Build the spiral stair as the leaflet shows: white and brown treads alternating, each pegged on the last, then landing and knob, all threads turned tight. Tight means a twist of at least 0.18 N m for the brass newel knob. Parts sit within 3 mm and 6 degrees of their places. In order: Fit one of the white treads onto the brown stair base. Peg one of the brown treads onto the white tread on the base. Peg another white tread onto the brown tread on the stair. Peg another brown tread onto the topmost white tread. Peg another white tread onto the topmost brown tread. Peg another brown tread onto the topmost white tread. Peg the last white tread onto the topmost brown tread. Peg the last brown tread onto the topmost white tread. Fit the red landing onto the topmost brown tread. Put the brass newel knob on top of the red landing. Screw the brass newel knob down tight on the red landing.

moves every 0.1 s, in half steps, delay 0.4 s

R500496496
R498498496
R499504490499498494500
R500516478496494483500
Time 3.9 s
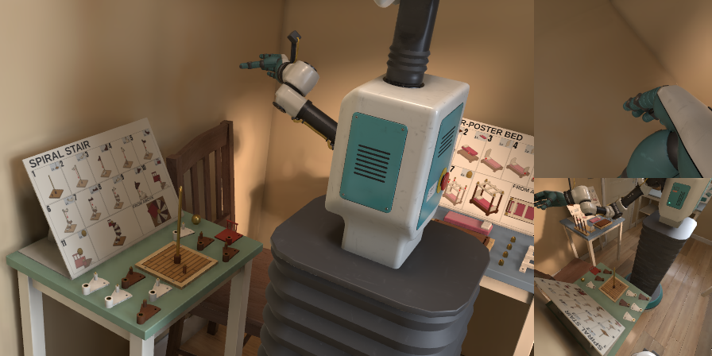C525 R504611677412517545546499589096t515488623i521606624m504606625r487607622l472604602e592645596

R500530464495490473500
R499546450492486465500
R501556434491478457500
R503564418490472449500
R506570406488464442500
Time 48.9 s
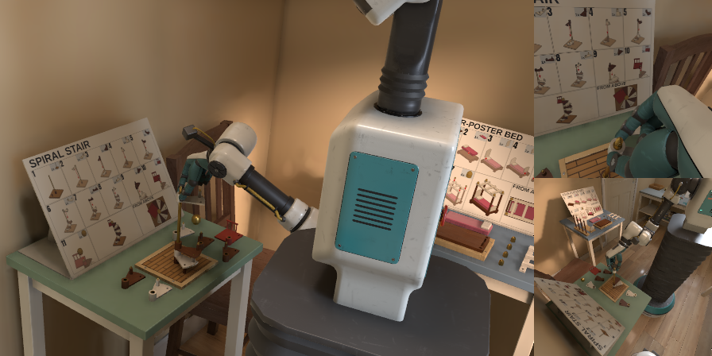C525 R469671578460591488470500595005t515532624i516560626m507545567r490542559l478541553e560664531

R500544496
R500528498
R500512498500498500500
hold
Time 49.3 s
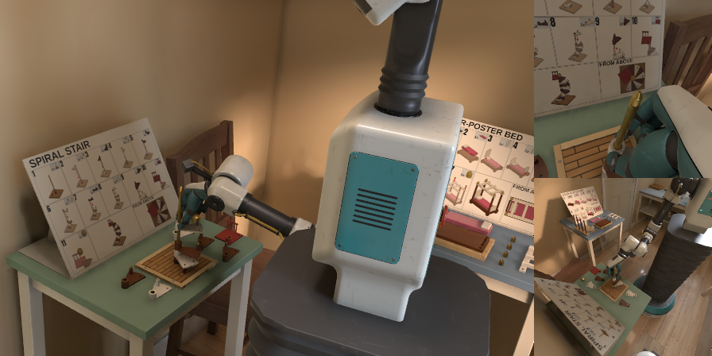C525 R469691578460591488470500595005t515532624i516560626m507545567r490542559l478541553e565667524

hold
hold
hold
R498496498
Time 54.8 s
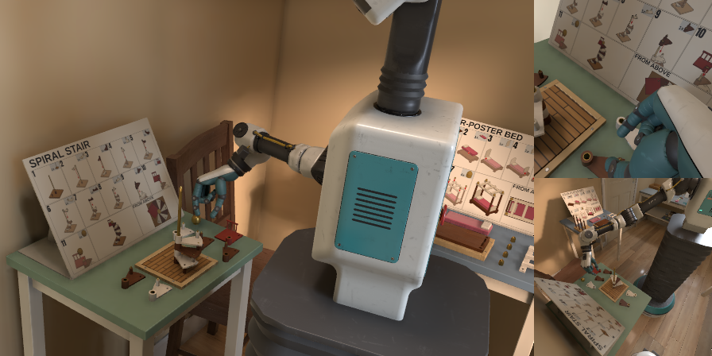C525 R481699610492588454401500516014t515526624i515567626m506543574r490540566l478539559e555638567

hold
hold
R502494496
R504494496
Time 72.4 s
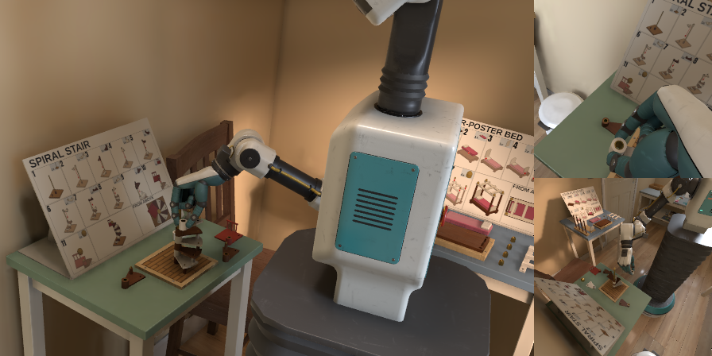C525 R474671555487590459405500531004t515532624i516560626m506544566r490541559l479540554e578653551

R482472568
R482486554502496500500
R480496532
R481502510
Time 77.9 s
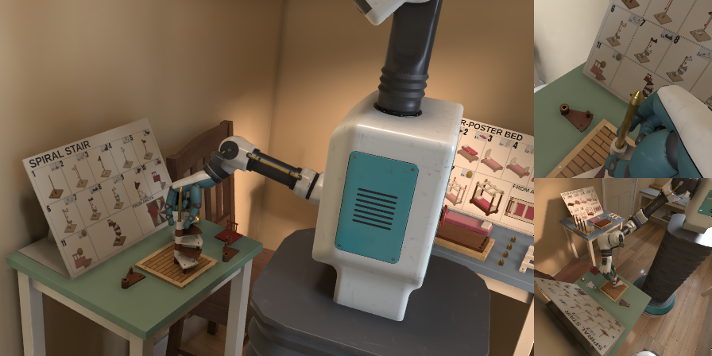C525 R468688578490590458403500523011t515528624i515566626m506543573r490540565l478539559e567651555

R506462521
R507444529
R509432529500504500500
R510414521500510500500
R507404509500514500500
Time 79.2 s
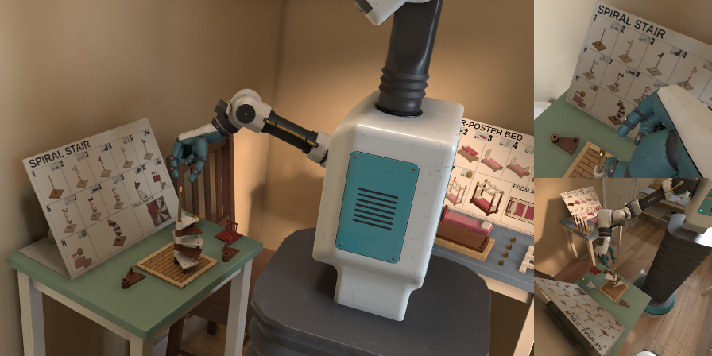C525 R468658581484590460408500539014t515526624i516567625m506543574r490540566l478539559e574636569

R443554429500524500500
R449566434500524500500
R460576445500524500500
R471586457500524500500
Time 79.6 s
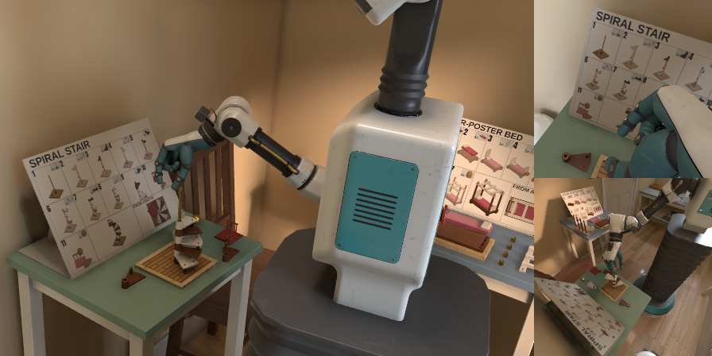C525 R458661568476590463416500554014t515526624i516567625m506543574r490540566l478539559e557656547

R483594472500522500500
R491594487500518500500
R496584498502512500500
R500572500502508500500
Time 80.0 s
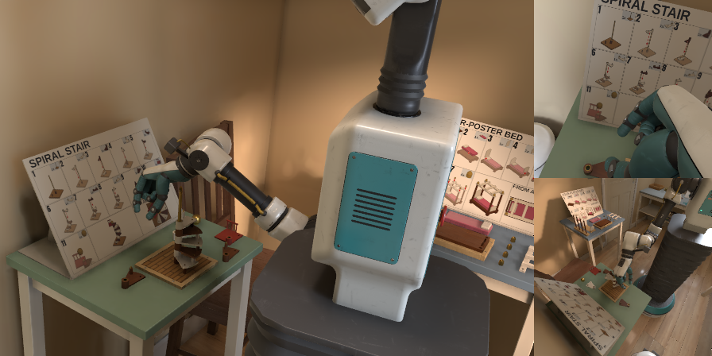C525 R449674557471589466425500566014t515526624i516567625m506543574r490540566l478539559e547664526

R500548502500506502500
R498532500
R498514498
R500502496
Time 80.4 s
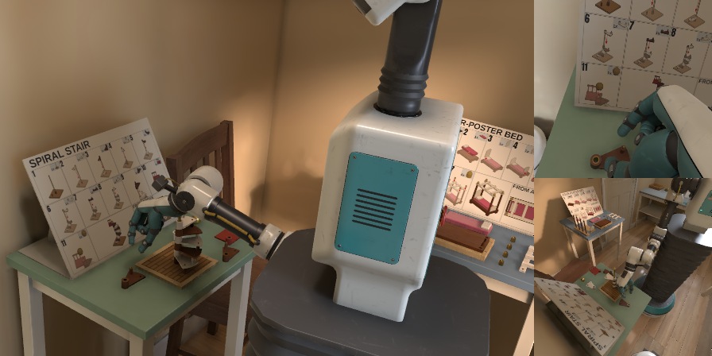C525 R447694555467590470433500574014t515526624i516567625m506543574r490540566l478539559e548667513

hold
hold
hold
R493510493
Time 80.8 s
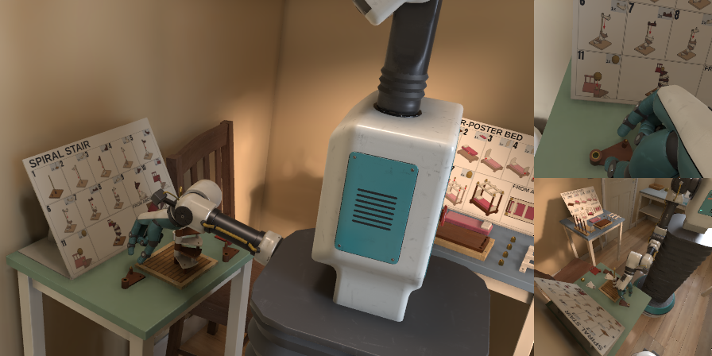C525 R447700555466589470434500575014t515526624i516567625m506543574r490540566l478539559e549667512

R485524486
R480538482
R478546479
R482546484
R489538491502502500500
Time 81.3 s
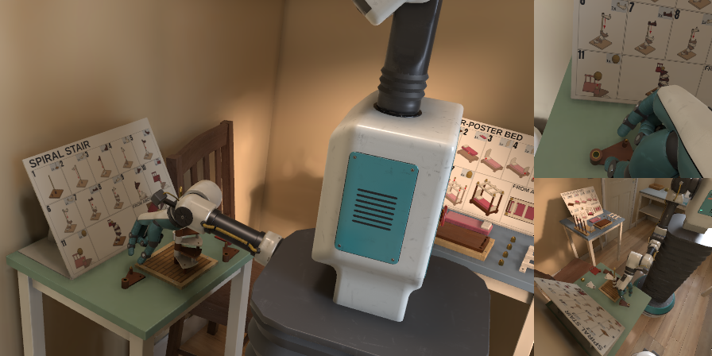C525 R446702555466589470434500575014t515526624i516567625m506543574r490540566l478539559e548667511

R496526496
R500518496
R500508496
hold
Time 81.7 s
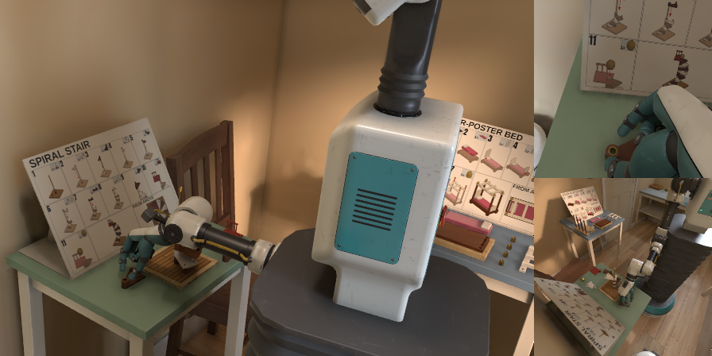C525 R442710552466589470434500575014t515526624i516567625m506543574r490540566l478539559e545666509

R500498498
Rt500505500i500497500
hold
Rt500505500i500497500
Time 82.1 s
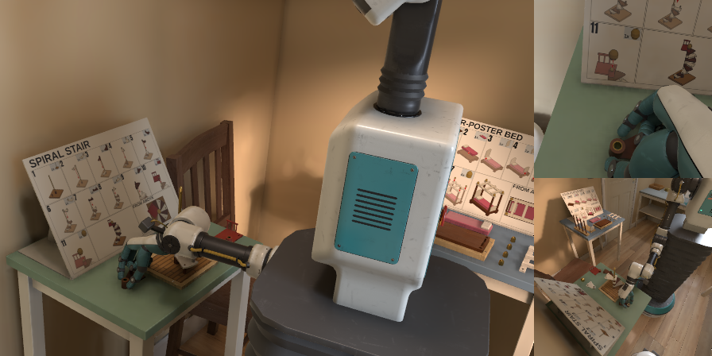C525 R441715551466589471435500576014t515526624i516567625m506543574r490540566l478539559e544666508

Rt500504500i500497500
Rt500504500i500497500
Rt500504500i500497500
Rt499500500i499500500
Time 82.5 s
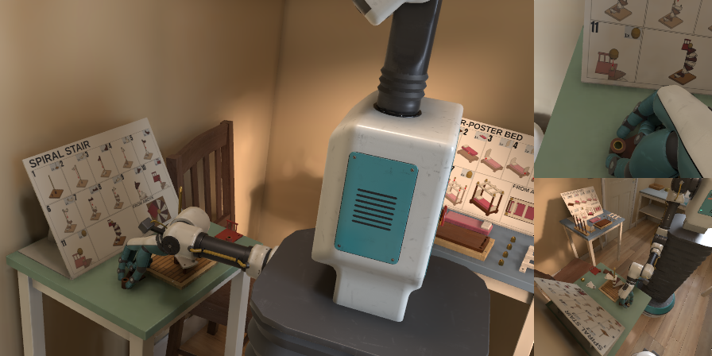C525 R441715551466589471435500576008t515531624i516565625m506543574r490540566l478539559e544666508

Rt500504499i500497499m500500499r500500499
Rt500505498i500495498m500500497r500500497l501500498
Rt501506498
Ri501495499m500500497r500500497l501500497
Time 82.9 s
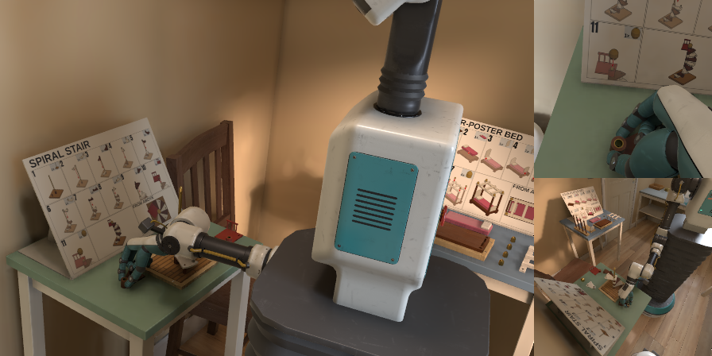C525 R441715551466589471435500576005t515533625i515563625m506543574r490540566l478539559e544666508

Rm500500497r500500497
Rm500500497l500500498
Rm500500497r499501498l500501498
R502486498
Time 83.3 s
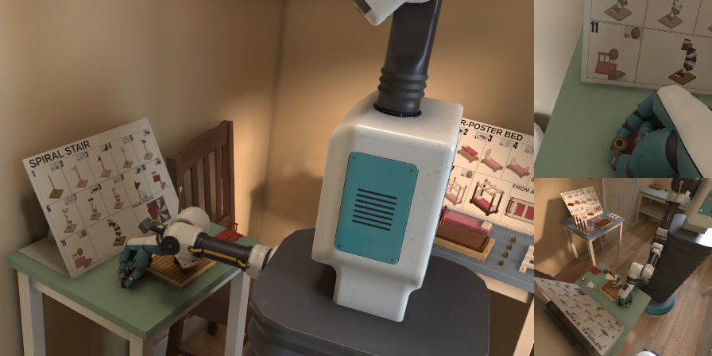C525 R441715551466589471435500576003t515534624i515562625m506543572r490540563l479539557e544666508

R502464496500498500500
R502438498
R502416502500496500500
R505402507500492500500
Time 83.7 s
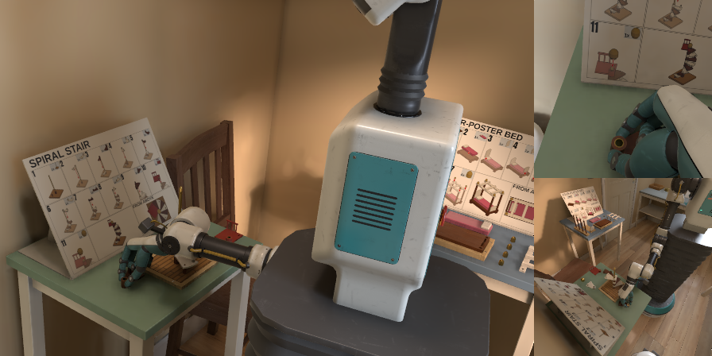C525 R441714551466589471435500576003t515535624i516563625m507544568r490541560l479540554e544666508

R507394513500488500500
R512394521500484500500
R515394528498482500500t500504499m500501499r500501499l500500499
R524402537498480500500
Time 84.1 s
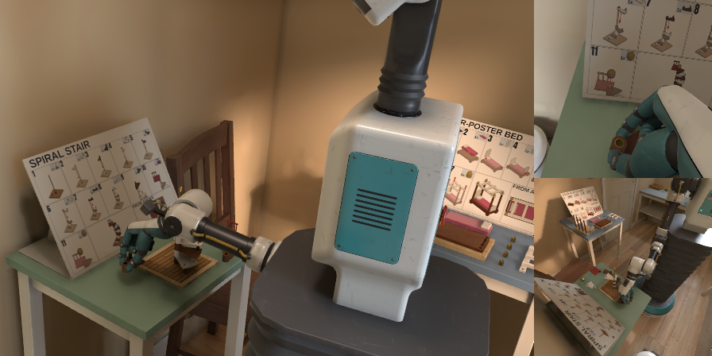C525 R442702552466589470433500574003t515535624i516563625m507544567r490541560l479541554e545666508

R533410546500480500500
R541416553500478500500
R546420557500478500500
R552428562500478500500
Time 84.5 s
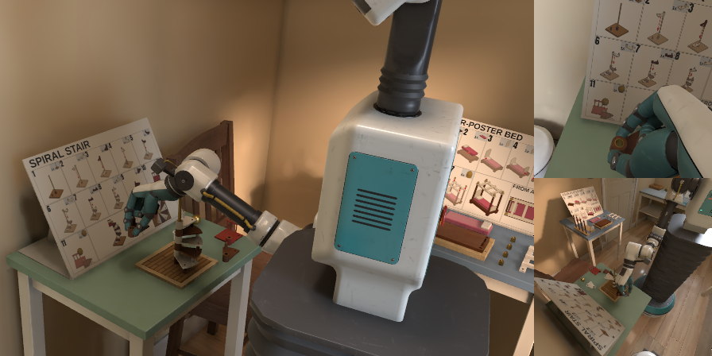C525 R445680557470589466425500566004t515534624i516563625m507544567r490541559l478541554e544665518

R553436564498478500500
R556446562498478500500
R552462556500478500500
R547478545500480500500
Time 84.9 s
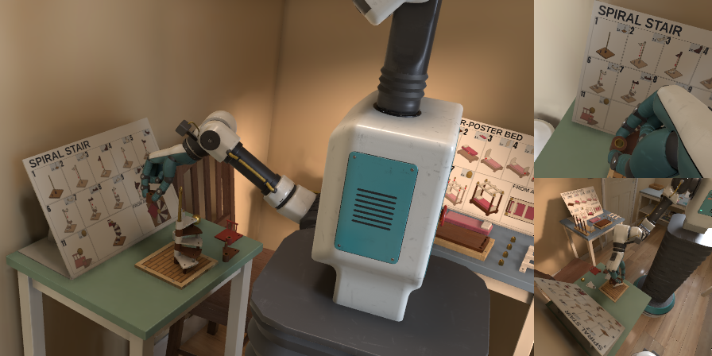C525 R455662570476589462415500553004t515534624i516562625m507545566r490542559l478541553e555655548

R537488530500484502500
R525496509498488502500
R513502491500492500500
R504504486500494500500
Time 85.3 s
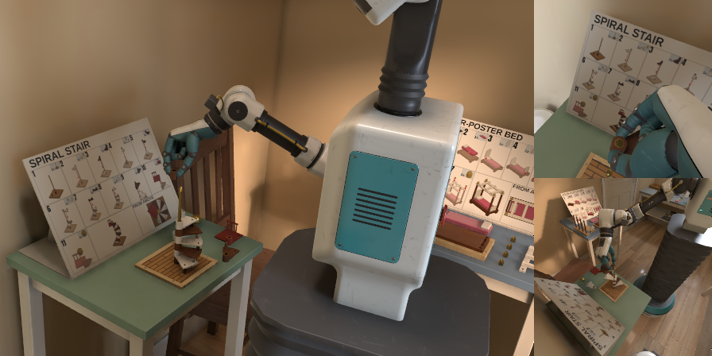C525 R466654582483589459408500539004t515534624i516562625m507545566r490542559l478541553e570637569

hold
hold
hold
R497500488500504498500
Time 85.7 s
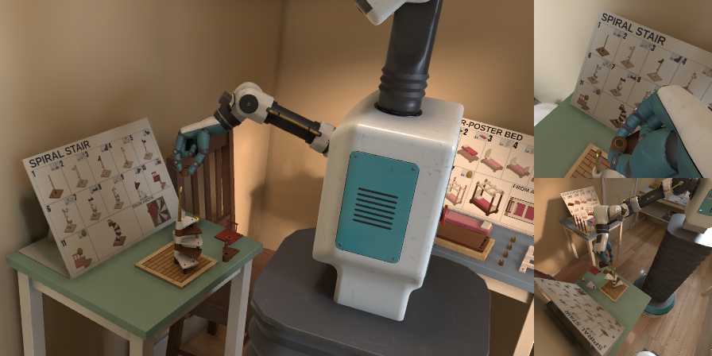C525 R470655583485589457405500533004t515534624i516562625m507545566r490542559l478541553e575631572

R494504479500506498500
R495508475500506500500t501504499
R494512477500506500500
R498516486
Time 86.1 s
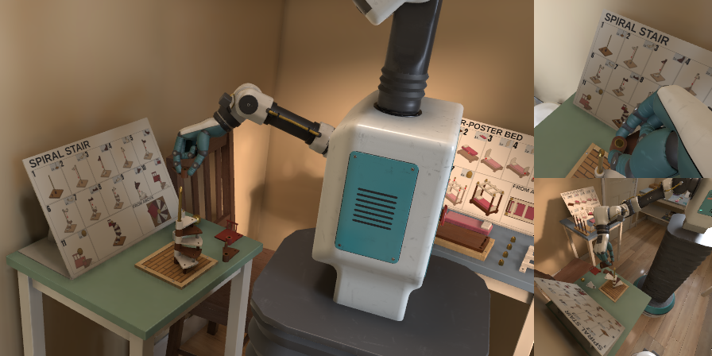C525 R470655582485589457405500532004t515534624i516562625m507545566r490542559l478541553e575632572

R497520492500502500500
R498528498
R500536498500502500500
R500552498
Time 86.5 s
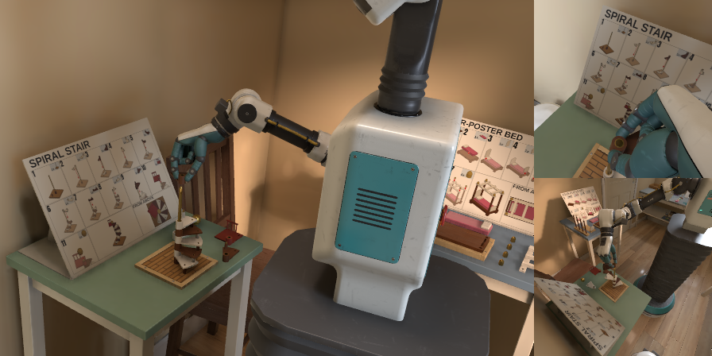C525 R469658578484589457407501536004t515534624i516562625m507545566r490542559l478541553e574636569

R500564496
R500566496502502500500
R500556498
R500542498
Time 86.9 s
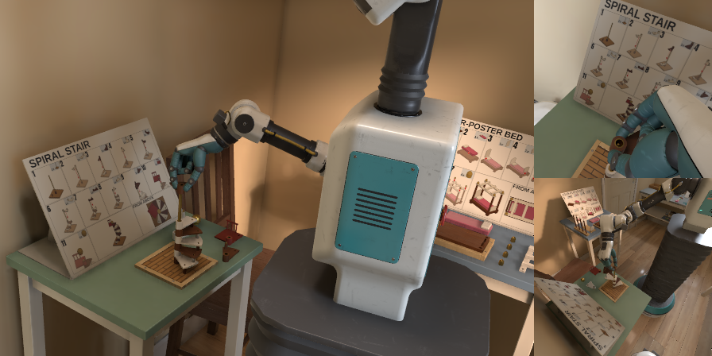C525 R469666578483589457407501537004t515534624i516562625m507545566r490542559l478541553e574642564

R500524498
R500510498
hold
hold
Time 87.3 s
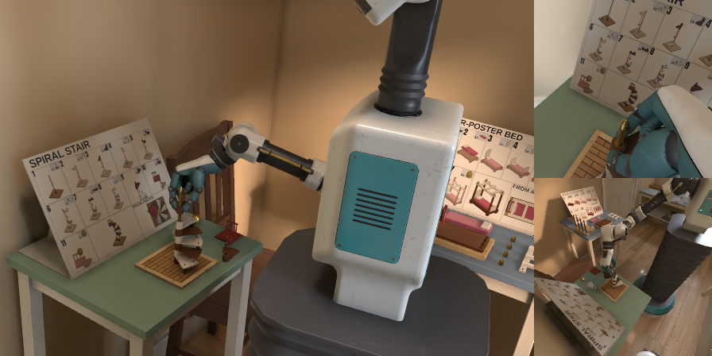C525 R469679578483589458408500538004t515534624i516562625m507545566r490542559l478541553e573648558

hold
hold
hold
R498496496
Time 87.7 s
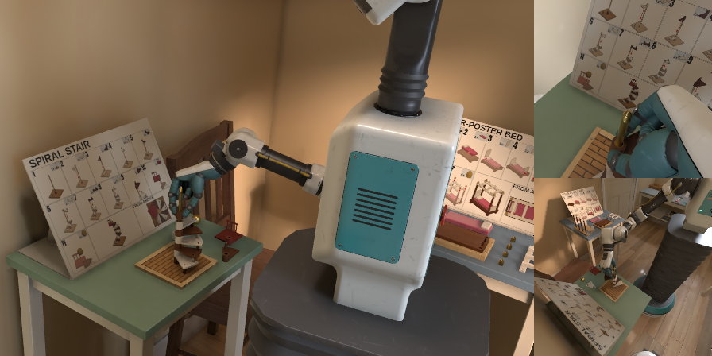C525 R469681578483589458408500538004t515534624i516562625m507545566r490542559l478541553e573648557

hold
hold
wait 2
R500498498
R500502498
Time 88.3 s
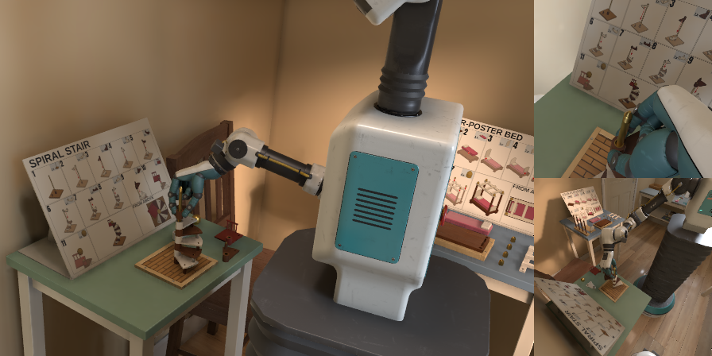C525 R468681578483589458408500538004t515534624i516562625m507545566r490542559l478541553e573649557

R500506498
R500506498
R500506498
R500504498
R500504496
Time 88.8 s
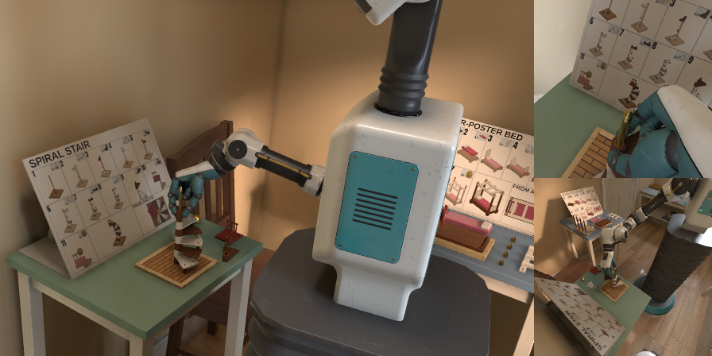C525 R468681578483589458408500538004t515534624i516562625m507545566r490542559l478541553e573649557

hold
hold
hold
Rt501502499i500497499
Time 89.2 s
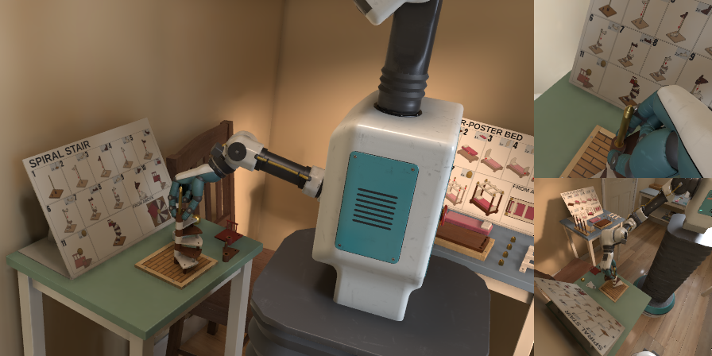C525 R469683578483589458408500538004t515534624i516562625m507545566r490542559l478541553e573649556

Rt500499500i500499500
Rt500498500i500502500
Rt500497500i500503500
Rt500498500
Rt500497500i500501500m500500502r500500501l500500501
Rt500497500r500498503l500499504
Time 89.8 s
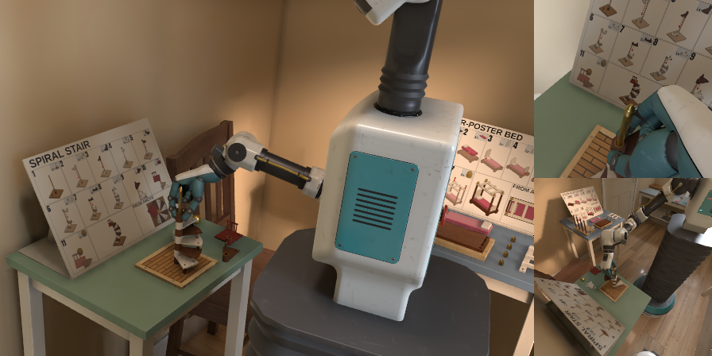C525 R469683578483589458408500538005t515533624i516563625m507545566r490542559l478541553e573650556

Rm500500502r500498504
Ri499500500m500500502r500498503l501499504
Rm500500502r500500502
Rm500500502r500500502
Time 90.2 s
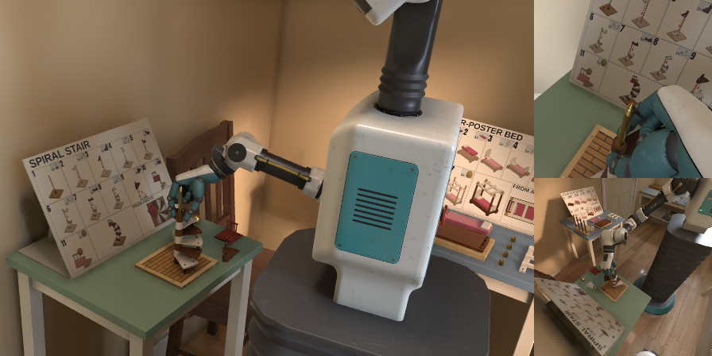C525 R469683578483589458408500538010t515529624i516565625m507544568r490541560l478540555e573650556

R500494500t500498500i500502500m499500502l500500501
R505480511m499500502r500500502
R510464523m500500502r500501501
R514454536500502500500m500500502
R516458542498508502500
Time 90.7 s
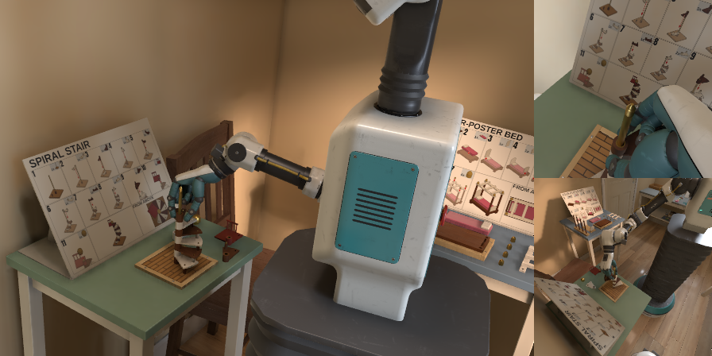C525 R469683578483589458408500538011t515528624i515566625m507544570r490540564l479539559e573650556

R515476550498516502500m500500501
R512500556498524500500m500499501
R511520562500532500500
R509534563500538502500m500500501
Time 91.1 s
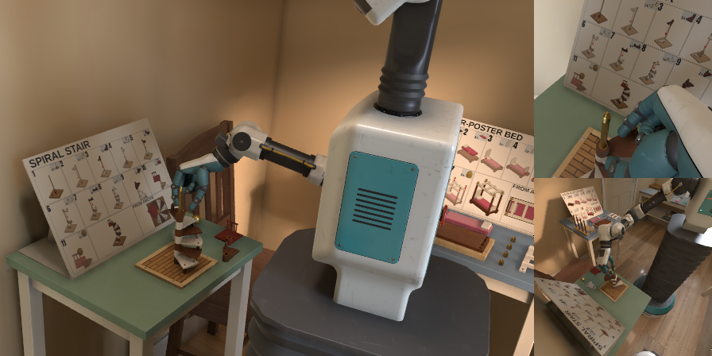C525 R471675585482589458409500540014t515527624i515568625m506544573r490540566l478539559e576642564

R508544559500540502500
R506550559500540500500
R504556557500540500500
R498558552500538502500
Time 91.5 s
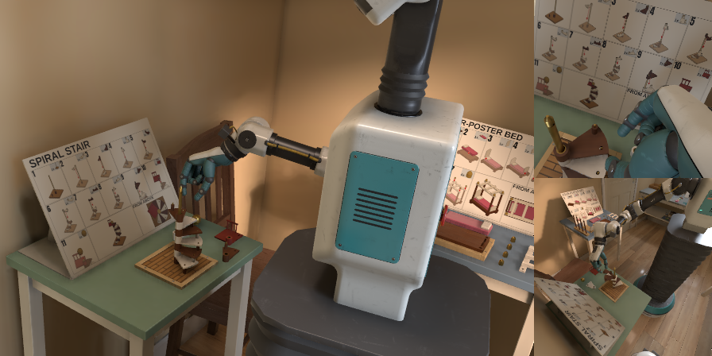C525 R473679598472588462419500559014t515527624i515568625m506543574r490540566l478539559e579640565

R493560542500532502500
R489558527500526502500
R489544513500518500500
R488528501
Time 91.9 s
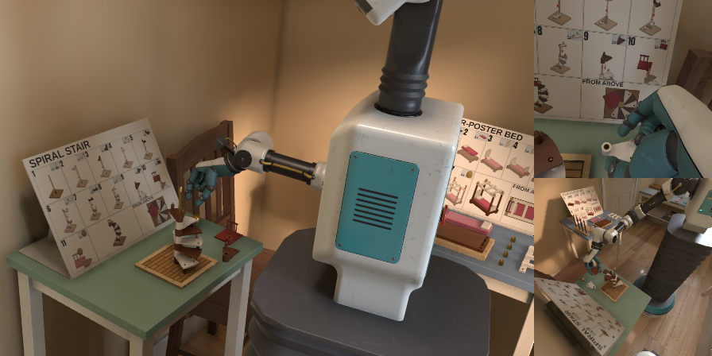C525 R474690611462588470439500579014t515527624i515568625m506544574r490540566l478539559e574647559

R492512497502504500500
hold
hold
hold
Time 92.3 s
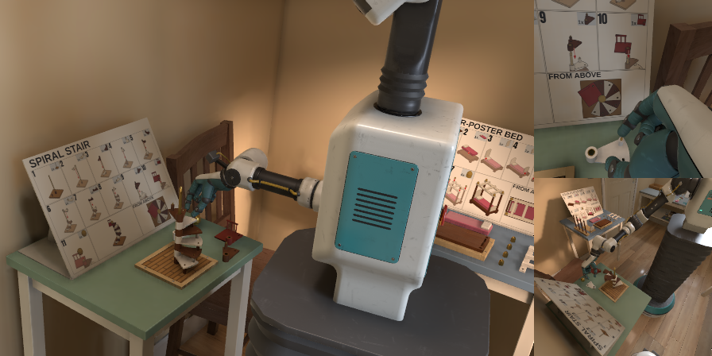C525 R471701615458587475450501586014t515527624i515568625m506544574r490540566l478539559e566652554

R491508491
R479520486
R470532481
R468540478500502498500
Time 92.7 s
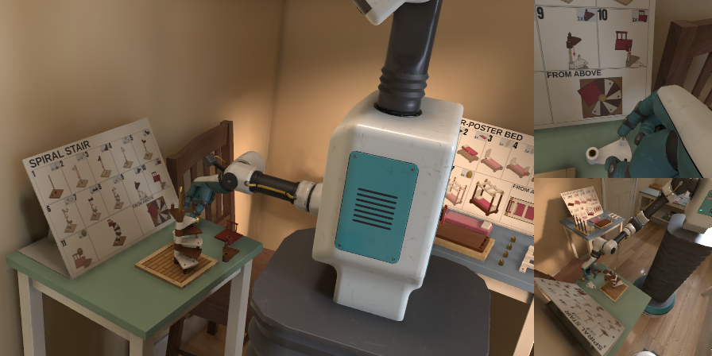C525 R471701615458587476451500587014t515527624i515568625m506544574r490540566l478539559e566652553

R476540481
R487536489
R496528496
R500518498
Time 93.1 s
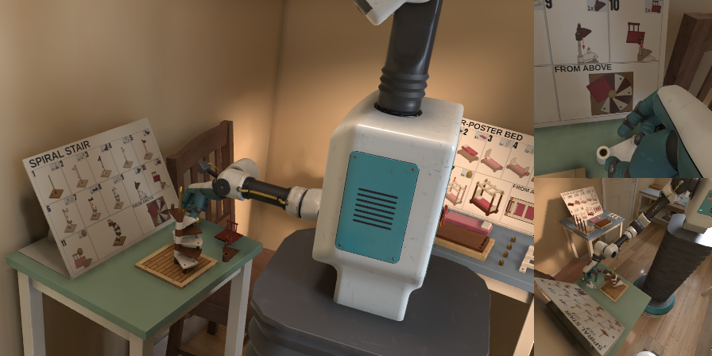C525 R466707612458587476451500587014t515527624i515568625m506544574r490540566l478539559e561654550

R500508496
hold
hold
Rt500504500i500496500
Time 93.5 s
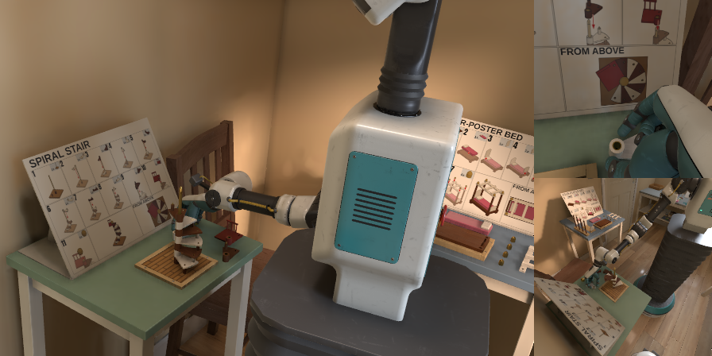C525 R464715611458588476451501587014t515527624i515568625m506544574r490540566l478539559e554656546

hold
Ri500496500
Rt500503500i500496500
Ri500496500
Rt500503500i501495500
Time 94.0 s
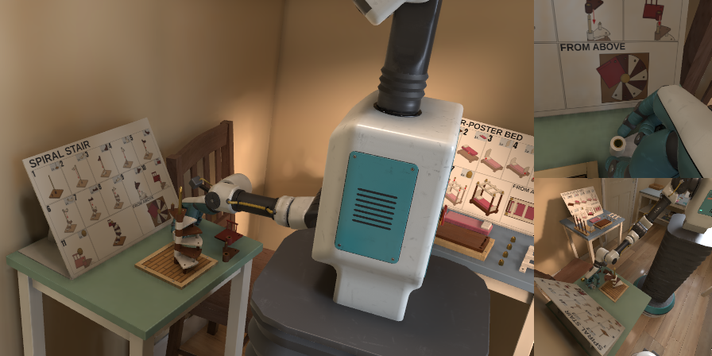C525 R464715610458588476451500587011t515528624i515566625m506544574r490540566l478539559e554656546

Rt500499500i500499500
R500496498t500503499i500496499m500500499r500500499l501500499
Rt500505499i500495498m500500497r500500497l501500497
Rt501506499
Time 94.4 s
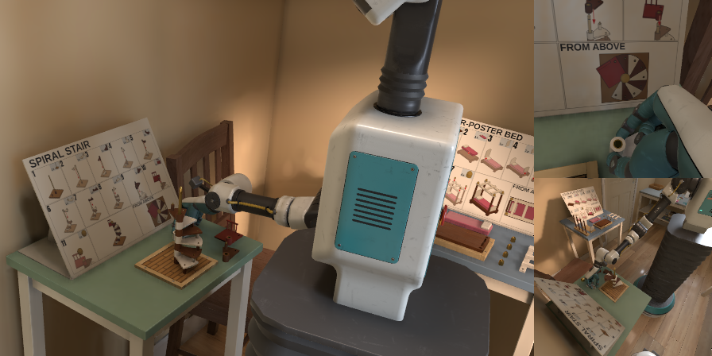C525 R464715610458588476451500587006t515531624i515562626m506544574r490540566l478539559e554656546

Ri501495499m500500497r500500497l500500497
Rm500500497r500500497
Rm500500497l500501498
Rm500500497r500501498
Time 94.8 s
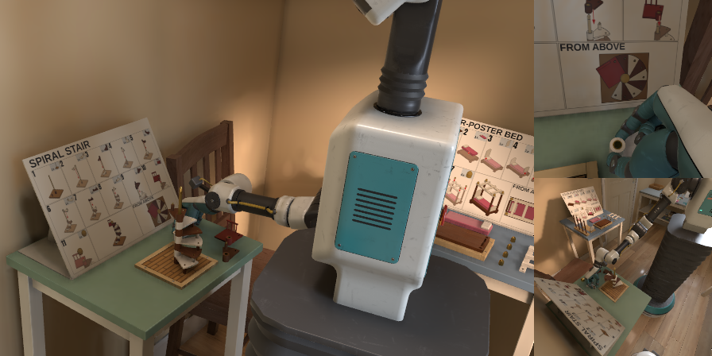C525 R464715610458588476451500587005t515532624i516560625m506544573r490540564l479539557e554656546

R500484498
R500462498502500502500
R500432496502496502500
R501408494500488500500
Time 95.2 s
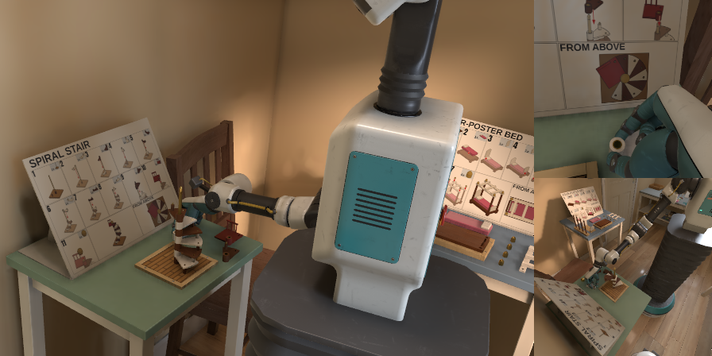C525 R464715610458588476451500587005t515532624i516560626m506544569r490540561l479539555e554656546

R501398492500478500500
R501408488500468500500
R500420484500462500500
R498428484498460500500
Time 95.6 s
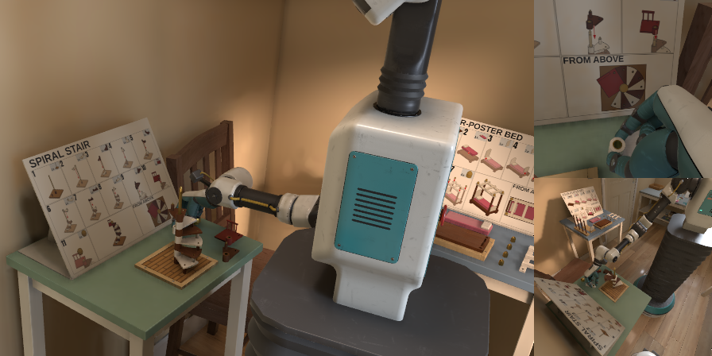C525 R463709610458587476451499587005t515532624i516560626m507544568r490541560l479540554e557656547

R498436484498460500500
R500442484500460500500
R500446484500460500500
R498448482500460500500
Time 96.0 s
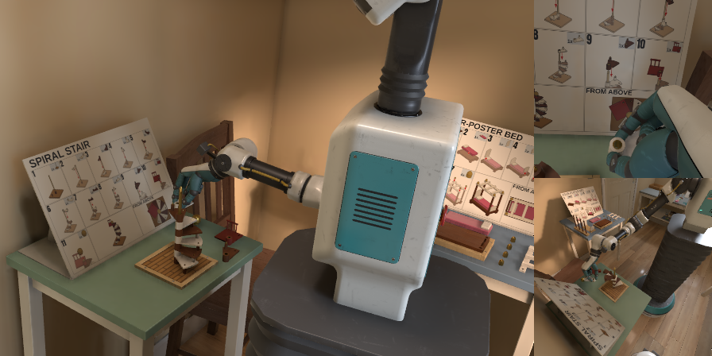C525 R464688608465588467431499573005t515532624i516560626m507544568r490541560l479540554e563648559

R498448482500460500500
R498450480498462500500
R500450480498462500500
R500452478500460500500
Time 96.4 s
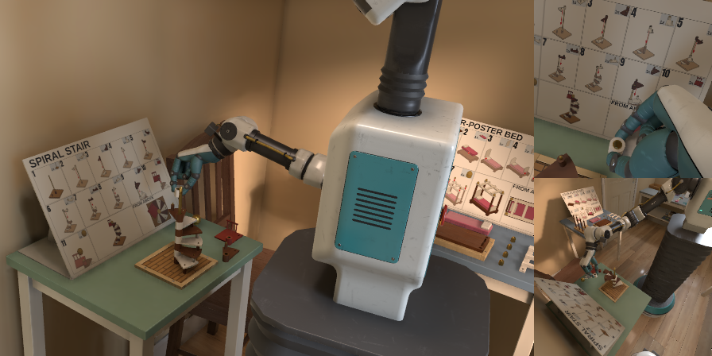C525 R464678605474588459415500553005t515532624i516560626m507544568r490541560l479540554e562642564

R501454474500460500500
R501454470500460500500
R502456466500462500500
R504462462500466500500
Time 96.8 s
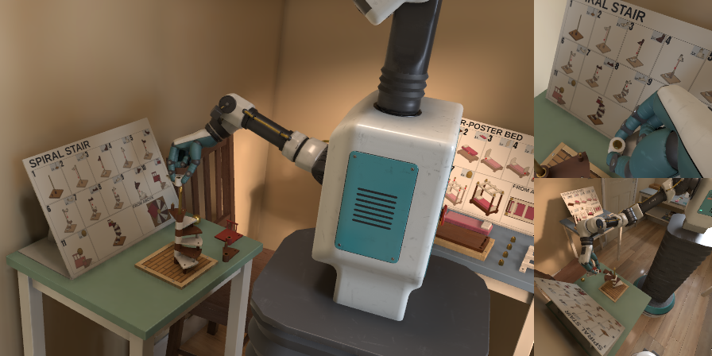C525 R464667600488587453403500524005t515532624i516560626m507544568r490541560l479540554e554636568

R505468452498470500500
R510474447500474500500
R510482449500480500500
R508492461500488500500
